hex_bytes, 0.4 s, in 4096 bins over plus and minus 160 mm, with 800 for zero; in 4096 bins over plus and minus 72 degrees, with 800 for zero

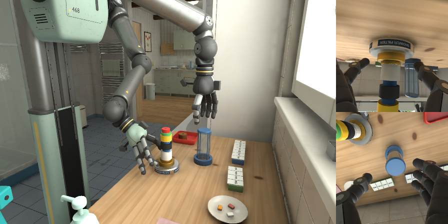R 124 203 706, 0 100 0, 55 0 84, 76, tips 0 -47 145, 23 45 147, 0 47 147, -23 45 147. L -32 340 670, 73 66 -20, 27 0 96, 83, tips 0 51 145, 23 -101 131, 0 -50 146, -23 -102 129. Base. Camera 385, 0 25 97, 100 0 0

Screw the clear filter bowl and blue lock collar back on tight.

7C084B8F57FE7FF7076608008008008008008008007FE80C8008008007EC7C37E472E8107455738008008008007FF7F4800800800800800800800800800
